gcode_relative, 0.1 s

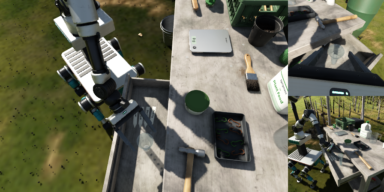R 715 -103 882, 77 5 -64, 6 -100 0, 108. Camera 892 -183 1638, -40 25 -88, 61 79 -6

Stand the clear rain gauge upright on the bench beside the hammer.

G91 G1 X6.0 Y0.6 Z-4.9
